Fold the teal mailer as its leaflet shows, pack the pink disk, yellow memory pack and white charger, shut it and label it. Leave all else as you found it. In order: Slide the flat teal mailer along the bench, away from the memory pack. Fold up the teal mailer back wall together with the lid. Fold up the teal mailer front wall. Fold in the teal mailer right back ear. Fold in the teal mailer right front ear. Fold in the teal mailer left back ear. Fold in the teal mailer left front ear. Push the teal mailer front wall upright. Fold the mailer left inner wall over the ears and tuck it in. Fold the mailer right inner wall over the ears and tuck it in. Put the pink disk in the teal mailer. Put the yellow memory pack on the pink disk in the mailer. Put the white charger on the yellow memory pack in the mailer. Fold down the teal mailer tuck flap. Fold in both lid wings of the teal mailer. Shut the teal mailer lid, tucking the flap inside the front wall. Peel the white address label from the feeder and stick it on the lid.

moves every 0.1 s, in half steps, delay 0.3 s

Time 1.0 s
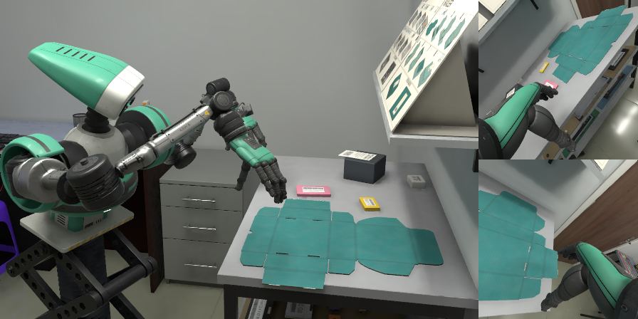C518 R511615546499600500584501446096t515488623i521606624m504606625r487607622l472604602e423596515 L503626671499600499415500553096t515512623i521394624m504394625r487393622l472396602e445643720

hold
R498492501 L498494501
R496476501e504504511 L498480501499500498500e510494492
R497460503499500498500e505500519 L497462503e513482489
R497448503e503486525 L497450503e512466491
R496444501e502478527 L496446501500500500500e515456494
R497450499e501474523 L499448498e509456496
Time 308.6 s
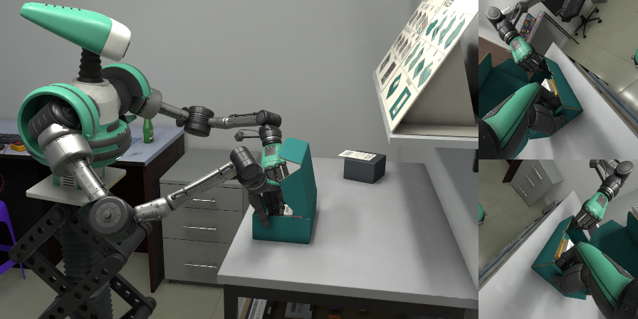C518 R516646573527596495518500598006t515534625i521555626m504555625r487555622l473552609e426627535 L528645628527596494521500598007t515466624i521444625m504444625r487444622l473447609e464612711

Ri500498499 L498438507497504493500t500507500i500491500m500491500r500489500l500489500
L502450510492512480500t500512500i500486500m500487500l500486500e494486528
Rt501508498i500497499 L504466516487520466500t500516500i501482500m500483500r500486500l500480500
Rt501510497i500495498m500498499r500498499 L508480520483524457500t500518500i500481500m500482500r500485500l498478500
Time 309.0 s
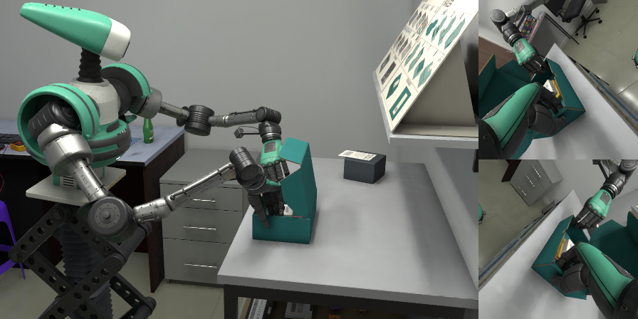C518 R516646573527596495519500598006t515534624i521555626m504555625r487554622l473552609e426627535 L527639629528596494521500598013t515469624i520441625m504441625r487441622l473443609e465609713

Rt501512497m500497499 L510484520480524454500i500485500m500485500l500482500
L513488521479526452500i500491500r500488500
L513488521479526452500l501496500
Rt502511497 L514488520479526452500
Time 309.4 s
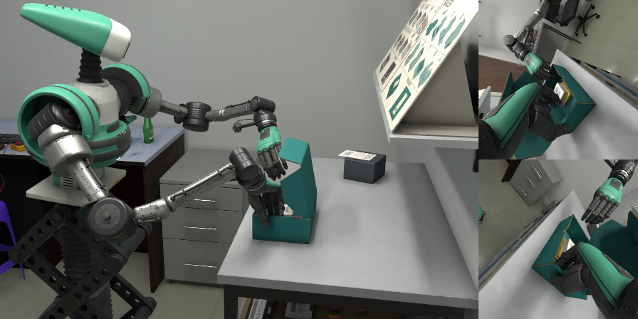C518 R516647573527596495519500598006t515534624i521555625m504555625r487554622l473552609e426627535 L529631632550584478536503593051t515487624i521420625m504421625r487424622l472419610e459611722

Rt502510497m500498499 L522490517482522455500
Rt502509497i500496499 L534490510485518463500
Rt501508498r501499500 L552490497490514474500
Ri500497499 L570492481
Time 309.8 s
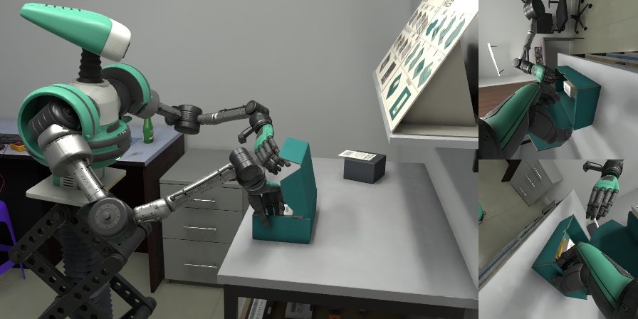C518 R516647573527596495519500598005t515534624i521555625m504555625r487554621l473552609e426627535 L533628635569557456554500584062t515492624i521415625m504414625r487415622l473412609e451616727

L565494479500502496500
L534496487
Rm500499499
hold
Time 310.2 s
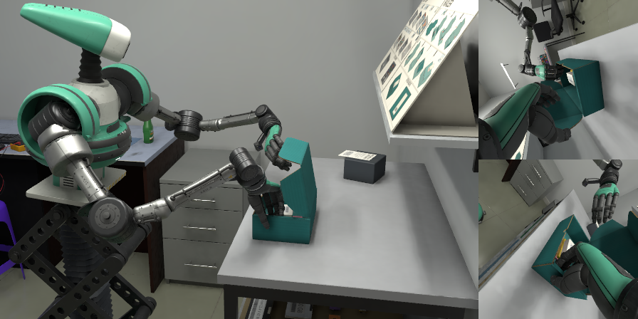C518 R516647573527596495519500598006t515534625i521555625m504555625r488554622l473552609e426627535 L545625633573543446561497579062t515492624i521415625m504414625r487415622l473412610e458618717

hold
hold
Rt502510497i499496499 L514500492
L526498485
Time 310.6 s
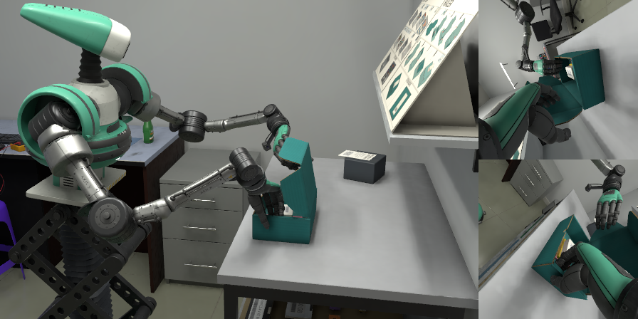C518 R516647573527596495519500598006t515534625i521555625m504555625r488554622l473552609e426627535 L547625632573543447561496579062t515492624i521415625m504414625r487415622l473412610e458617716

Rr500498499 L527498481498496501500e517490478
L520498479498490501500
L506498478498478501500
L493500477498468501500
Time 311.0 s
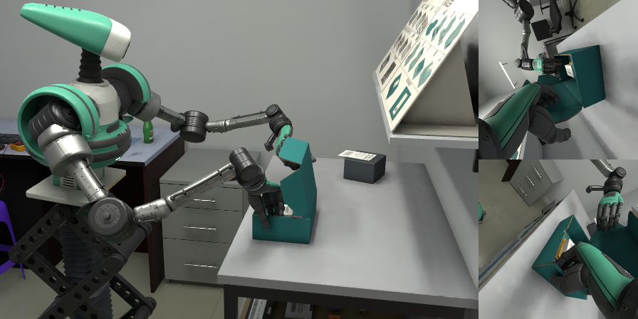C518 R516647573527596495519500598006t515534624i521555626m504555625r488554622l473552609e426627535 L551625630573543447560496580062t515492624i521415625m504414625r487415622l473412610e461616712

L486502480496464501500
L483500483496464500500r500499499
L480500482496466500500
L475500480496468501500
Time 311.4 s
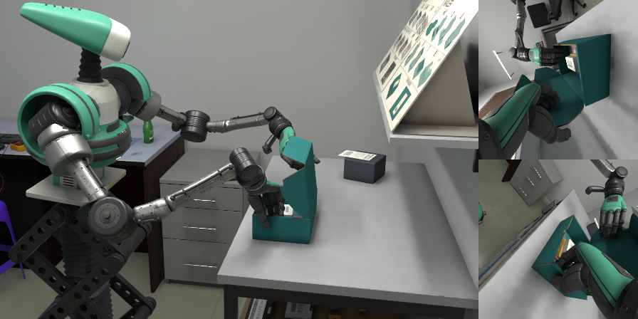C518 R516647573527596495519500598006t515534624i521555626m504555625r487554622l473552609e426627535 L552625626580543458548497588062t515492624i521415625m504414625r487414622l473412610e460617714

L473500481496480501500
L472500483498494501500t500498500
L471502488502514499500r500500501
L473502491504528499500
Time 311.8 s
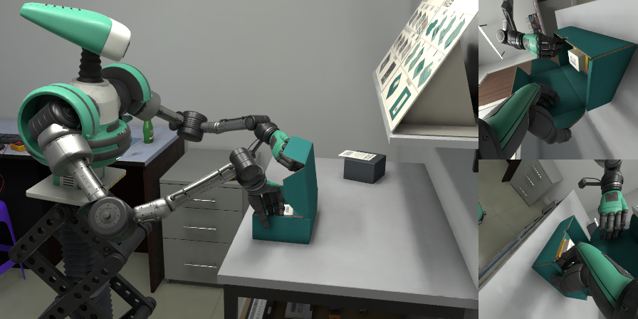C518 R516647573527596495519500598006t515534624i521555626m504555625r487554622l473552609e426627535 L548625623588542480522500598064t515493624i521415625m504414625r487414621l473412610e457619716

L476502492504534499500t500497500
L477502492504536500500
L479502491504536500500
L483500490502536499500t500496500
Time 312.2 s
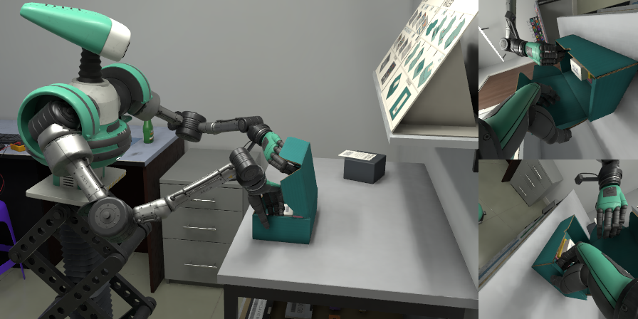C518 R516647573527596495519500598006t515534624i521555626m504555625r487554622l473552609e426627535 L542626620586542470534499594064t515493624i521414625m504414625r487413622l473412610e457616719

L485502489502536499500t499495500
L488502485504536500500
L491500482504536500500t499494500
L493498481504534499500e525492466
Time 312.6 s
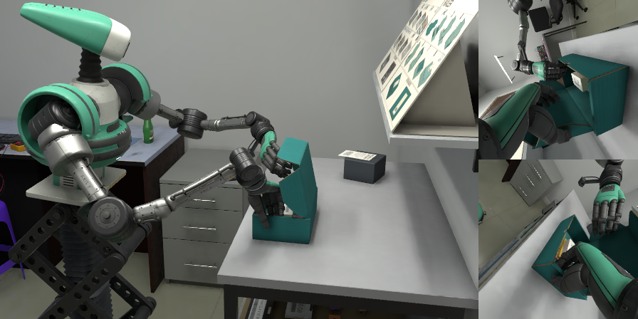C518 R516647573527596495519500598006t515534624i521555626m504555625r487554622l473552609e426627535 L537626617575543449558497582065t516494624i521414625m504414625r487413622l473412610e458616717

L495500487502522499500
L500500494t499494500
hold
hold
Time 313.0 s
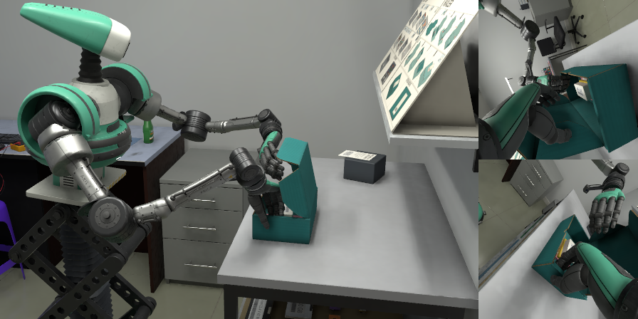C518 R516647573527596495519500598005t515534624i521555626m504555625r488554621l473552609e426627535 L535626613560543433576495565063t516492624i521414625m504414625r487413622l473412610e462616711

L499500498
Lt499497500
hold
Lt499498500
hold
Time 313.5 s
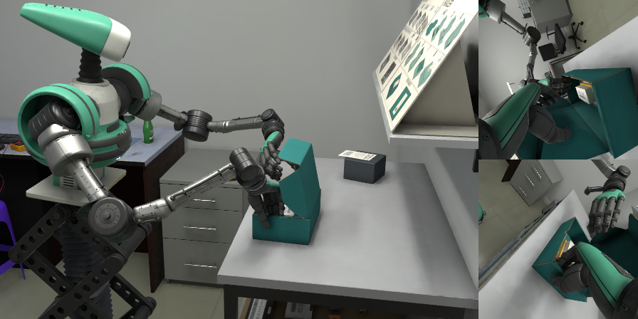C518 R516647573527596495519500598005t515534624i521555626m504555625r488554621l473552609e426627535 L534626613559544432577495564061t515491624i521414625m504414625r487413622l473412610e463615711

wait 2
Lt499499500
L503500501500496500500
L510500513498480501500
L514502531496462501500
L508502542496454501500t500500501
L497500548494452502500
L484502553494452502500t500501500
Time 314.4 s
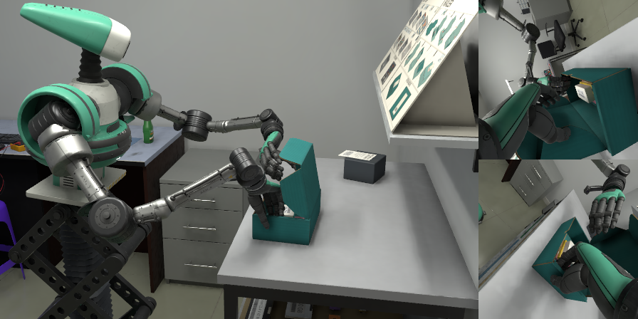C518 R516647573527596495519500598005t515534624i521555626m504555625r488554621l473552609e426627535 L535626614563544436573495569061t515490624i521414625m504414625r487413622l473412610e461616713

L476502553496456500500
L482500531496474500500t501501499e473480541
L493500509
Ri500495498m500499500r500499500
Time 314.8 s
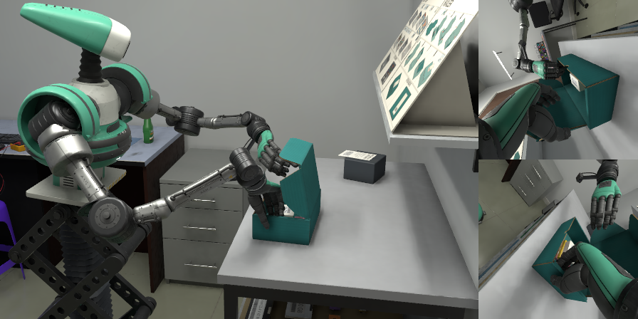C518 R516647573527596495519500598005t515534624i521555626m504555625r488554621l473552609e426627535 L536627627583543465540498592061t514491625i521415625m504414625r487413622l473412610e450613730

hold
hold
hold
R500502500t501505499i500497499 Lt500505500i500495500m500495500r500495500l500495498
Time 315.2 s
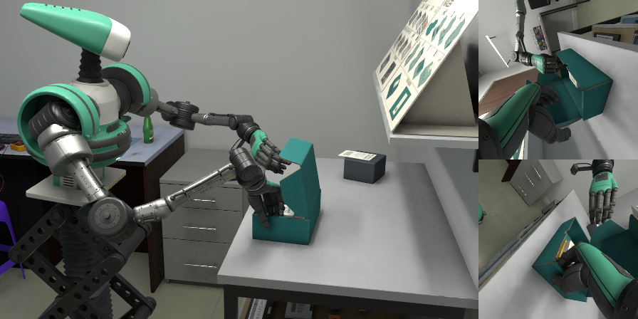C518 R516647573527596495519500598005t516534624i521555626m504555625r488554621l473552609e426627535 L534627630586542470533500594062t515491624i521414625m504414625r487413622l473412610e449611731

R500500500t500501500i500500501m500500499r500500499 Lt500508500i500492500m500492500r500493500l500493498
R500498500t500499500i500501500m500501500r500501500l500501500
R498492501t500499500i500502500m500502500r500502500l500502500 L501498502499498503500
R494470502500506500500t500498499i500502499m500503500r500503500l500503500 L503490507495494510500
R489444500502514499500t500498499i500503499m500504500r500504500l500504500 L507480517493492520500
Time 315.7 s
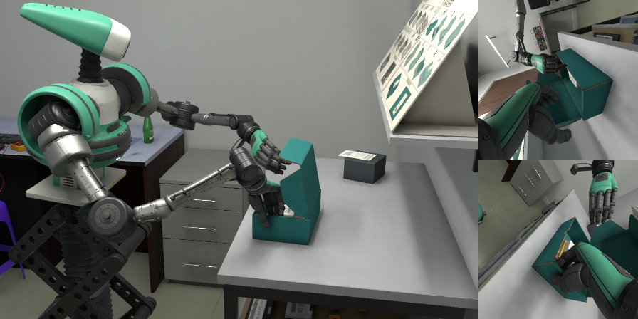C518 R516646573527596495519500598006t516534625i521556626m504555625r487553622l473552609e426627535 L534627630586542470533499594070t515495624i521410625m504410625r487410622l473408608e449611731

R480432487506520500500t500492500i500510500m500510501r500512500l500509500 L510464526486488531500
R472434468513524499500t500487500i500515500m500513500r500517500l499518500 L515456533482482541500
R467436444519530499500t500484500i500518500m500513500r500519500l499518501 L519454533482480546500
R464438426525534499500t500482500i500518500m500514500l499521500 L522456530480480549500
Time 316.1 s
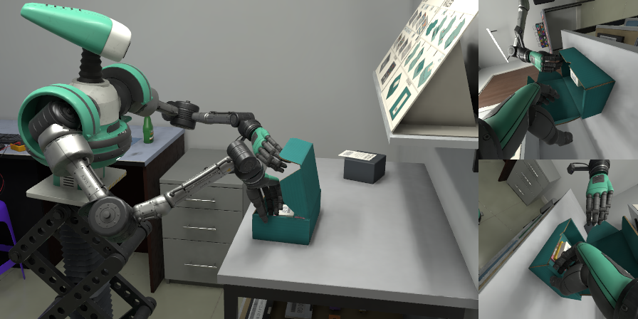C518 R515638573527596494525499597012t515531624i521558625m504559625r487557621l473556609e426626532 L535624633582550472528507596078t515499624i521407625m504407625r487407622l473407608e450609732

R474442424529536497500t500482500i500518500m500517500r500517500l500521499 L527462519480480549500
R496446435529538497500t500484500i500516500m500518500r500516500l500519497 L533468508480480547500
R534452456530538499500t500491500m500515500r500514500l501512497 L543476496482480546500
R572458476530538499500 L551482487482480546500
